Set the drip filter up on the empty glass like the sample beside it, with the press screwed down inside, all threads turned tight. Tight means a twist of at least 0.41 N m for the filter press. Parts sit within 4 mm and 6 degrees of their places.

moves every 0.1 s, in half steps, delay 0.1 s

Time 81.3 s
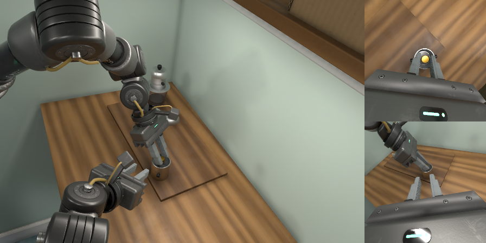C541 R492640358539546580590500456024e459641250 L506658384540589477452499412018e461553360

hold
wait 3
Le498494506
Le492484519
Le489476530
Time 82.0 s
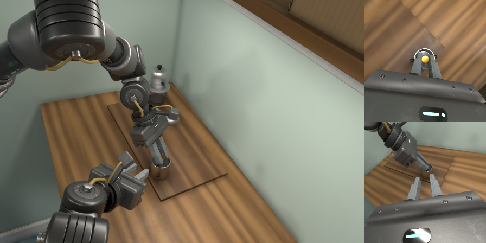C541 R492640358539546580590500456024e459641250 L506658384540589477452500412017e460553360

L499494502500498500500
L499482502500494500500e488488493
L500462500500486500500e478486467
L502436501500476500500
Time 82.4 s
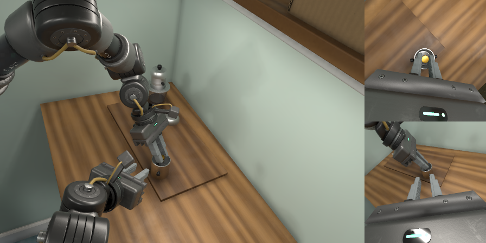C541 R492640358539546580590500456024e459641250 L506657384541589478454499411017e458549363

L499416507501466498500
L493408518501460498500e432450457
L485412531500458500500e431448474
L478418546500458500500e431446496
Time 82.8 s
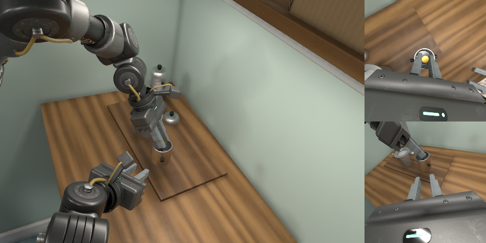C541 R492640358539545580590500456024e459641250 L506643385545589487472500404017e449543354

L471430561500458500500e439454505
L464446569500458500500e454466506
L459466575500458500500e471478507
L458484580500458500500e487488510
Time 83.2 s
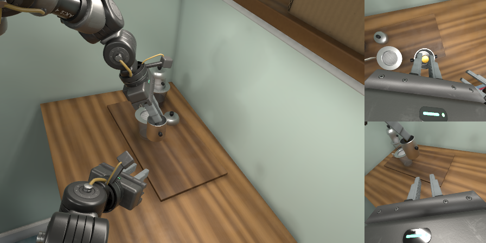C541 R492640358539546580590500456024e459641250 L499628398547588501504500400017e437534354

L458504580502460501500e500496516
L458518580502460501500
L463524568500466500500
L471520551500474500500
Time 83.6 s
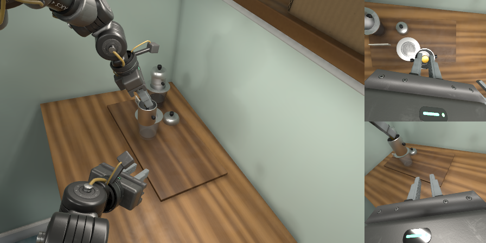C541 R492640358539546580590500456024e459641250 L491629413544589514530500405017e436532357

L483514530500484500500
hold
hold
hold
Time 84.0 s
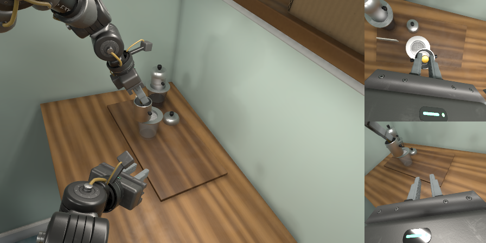C541 R492640358539546580590500456024e459641250 L488632419543589518539499408017e439533360

hold
hold
L509500518
L519502534
L525506546
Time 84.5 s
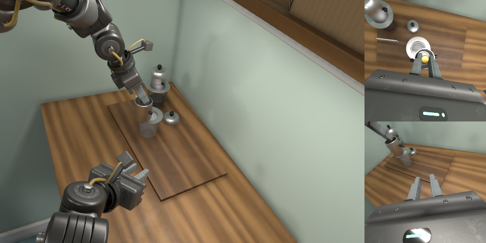C541 R492640358539545580590500456024e459641250 L489632420543589518539500408017e439533361

L524508543
L516508528
L507510511
L500514500
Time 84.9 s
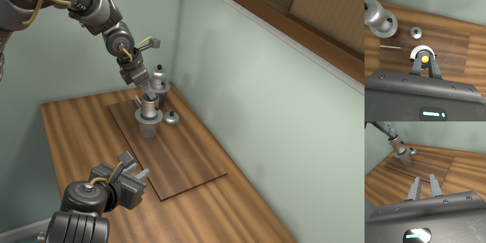C541 R492640358539546580590500456024e459641250 L493634427543589518539499408017e444535368

L498518499e509504508
L500518500
L500516500
L498512499
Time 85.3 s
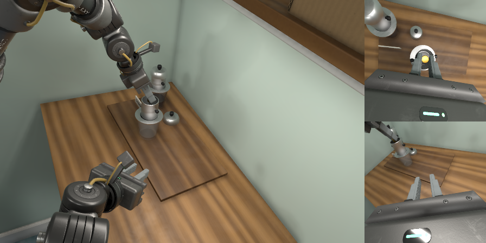C541 R492640358539546580590500456024e459640250 L493637427543588518539500408017e446536370

L498508499
hold
hold
L500500500499500502510
L500500500499500502507
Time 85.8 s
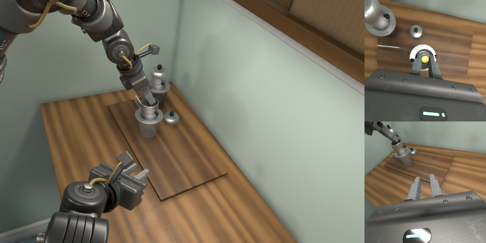C541 R492640358539546580590500456024e459641250 L493638427543588518539500408017e447537370

hold
hold
hold
L497488497
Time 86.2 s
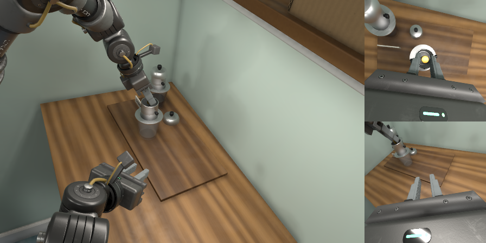C541 R492640358539546580590500456024e459641250 L493638427542589517539499408024e447537370

L493474496
L488448498500498500500
L490434502499494502516
L512454523496484507500e485488506
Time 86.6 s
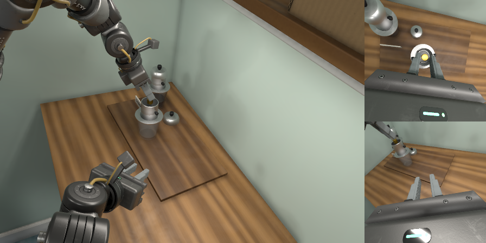C541 R492640358539546580590500456024e459641250 L492632427542589518540499408024e444534369

L539494544491474514500e528514536
L563538562489468517500e562540561
L569564567489468517500
L566580562487468516500
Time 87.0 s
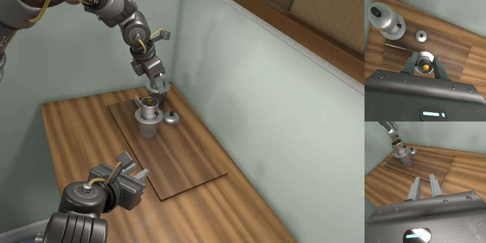C541 R492640358539546580590500456024e459641250 L500632435531593519555499416040e446536373

L555586553489468514500
L541592541489468514500
L530594530491472514500
L517576517492480509500
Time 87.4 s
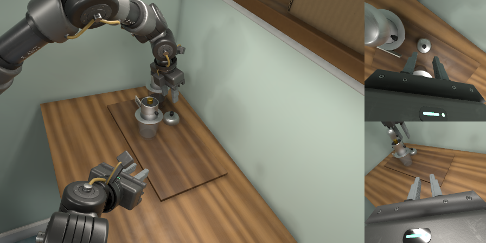C541 R492640358539546580590500456024e459641250 L510649445517597516571499430040e460549388

L506550508496486505500e530544511
L499520502499494502500e517524498
hold
L500498497500500500500
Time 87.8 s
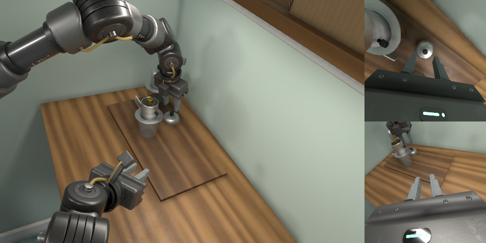C541 R492640358539546580590500456024e459641250 L511658447512598515577500436040e467559392

L500500500
hold
L500504500
L500512503
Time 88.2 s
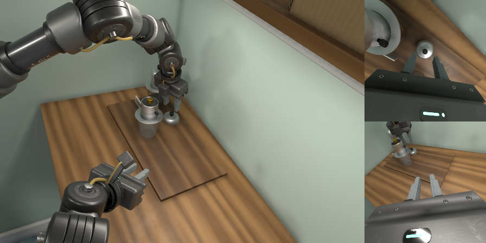C541 R492640358539546580590500456024e459641250 L511658447512598515577500436040e467559392

L503526505
L505540509
L506544508501500498500
L503536505
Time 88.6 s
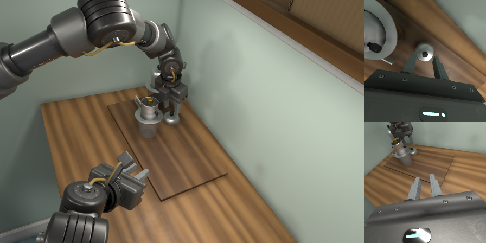C541 R492640358539546580590500456024e459641250 L512662448512598515577500436040e469562393

L503522503
hold
hold
hold
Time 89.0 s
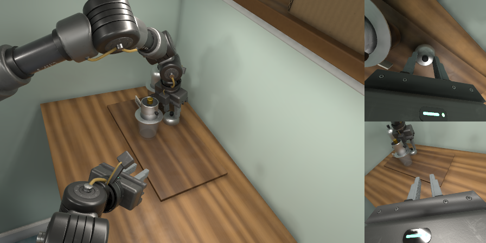C541 R492640358539546580590500456024e459641250 L512668449513598515577500436040e471566394

L500498500500500500466
hold
hold
hold
hold
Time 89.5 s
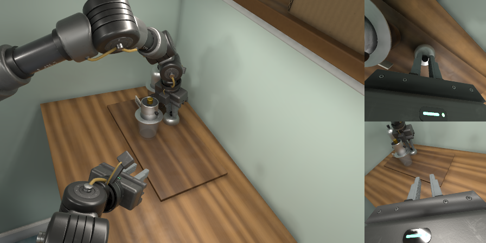C541 R492640358539546580590500456024e459641250 L512668449513598515577500436015e471566394

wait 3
L498488499500502500500
L498472499500504500500
L500444500500510500500
L498420499500514500500
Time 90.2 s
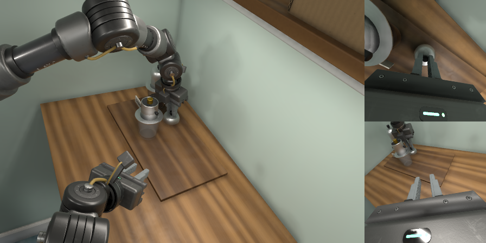C541 R492640358539546580590500456024e459641250 L512666449513598515576500435014e470564394

L495402496500520500500
L489392494500522500500
L480392486500522500500
L470394480499522502500e447432480
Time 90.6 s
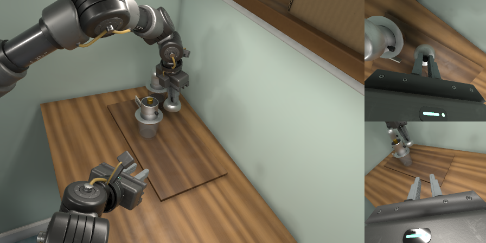C541 R492640358539546580590500456024e459641250 L512651448514598514570500428014e464554392

L456402472499522502500
L444410467500522500500
L430430459500522500500
L421448454500524500500
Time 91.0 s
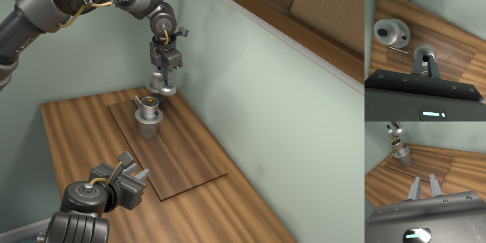C541 R492640358539546580590500456024e459641250 L504629443517598511557500418014e454542386

L417474450499522502500
L421494454499520502500
L438506465499514502500e473484463
L461508478499510502500e482490478
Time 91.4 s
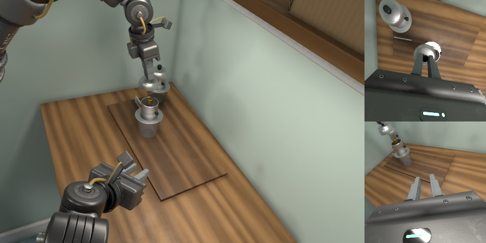C541 R492640358539545580590500456024e459641250 L489622434518598509544500410014e445534375

L480506489e492496491
Le498498496
hold
hold
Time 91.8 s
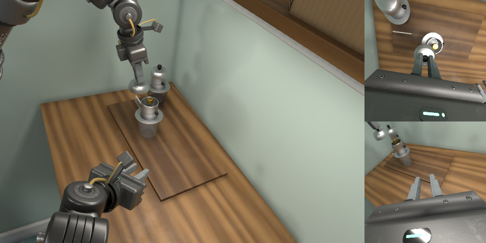C541 R492640358539546580590500456024e459641250 L483623431518598507540500408014e443533372

L500500500
L504502498
L512504494
L526508487
L539512480501500498500
L543518479
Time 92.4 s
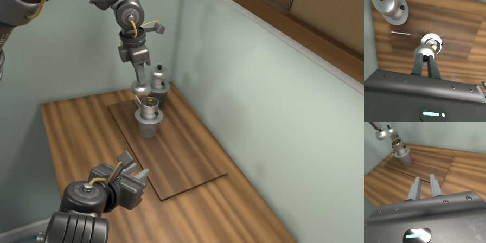C541 R492640358539546580590500456024e459641250 L486624430518598507540500408014e444534372

L535524482
L520530491
L508536496
L502532501
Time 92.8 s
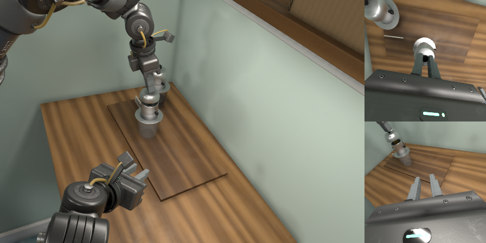C541 R492640358539546580590500456024e459641250 L492628427518598508540500408014e448538370

L500524500
L500512500
L498504499
hold
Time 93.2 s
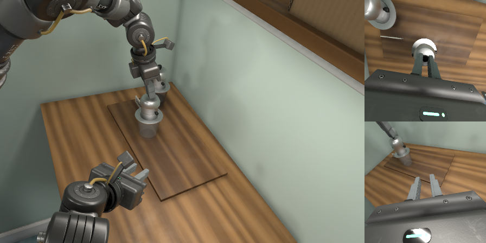C541 R492640358539546580590500456024e459641250 L493633427519598508540500408014e451540371

hold
hold
L500502500500500500526
hold
hold
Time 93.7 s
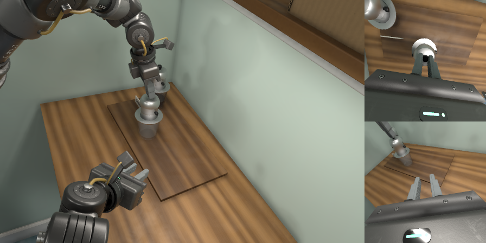C541 R492640358539546580590500456024e459641250 L493634427519598508540500408018e451540371

hold
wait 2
L500496500
L498486499
L496470499
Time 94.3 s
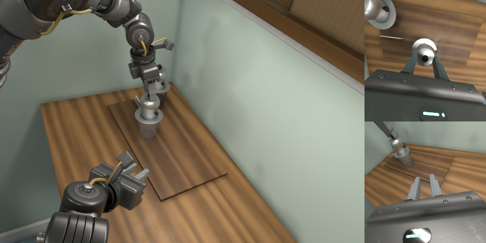C541 R492640358539546580590500456024e459641250 L493634427519598508540500408040e451540371

L493444496504500495500e462470487
L490422497507500488500
L491414495511500478500
L493420496512500469500
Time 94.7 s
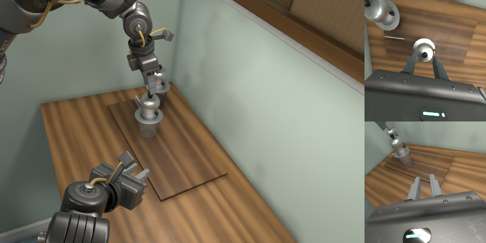C541 R492640358539546580590500456024e459641250 L492625427522597510540500408040e445535368

L497432497515500466500
L500442500514500467500
L500458500511500478500
L500472500507500485500
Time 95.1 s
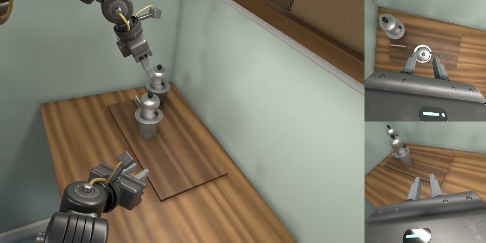C541 R492640358539546580590500456024e459641250 L491611426542589518540500408040e434530360

L500486500504500493500
hold
hold
hold
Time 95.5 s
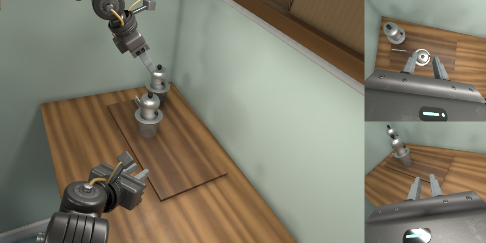C541 R492640358539546580590500456024e459641250 L491607426548585521540500408040e431529357

hold
L500500500
hold
hold
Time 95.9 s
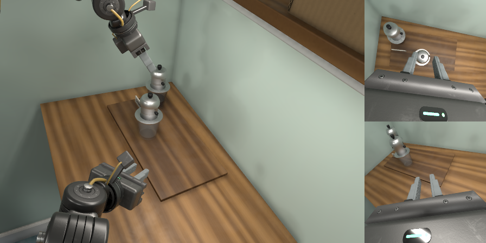C541 R492640358539546580590500456024e459641250 L491607426548585521540500408040e431529357

hold
hold
hold
hold
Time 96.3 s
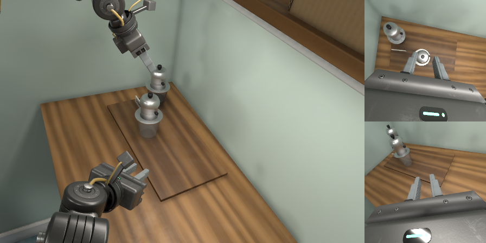C541 R492640358539546580590500456024e459641250 L491607426548585521540500408040e431529357

done
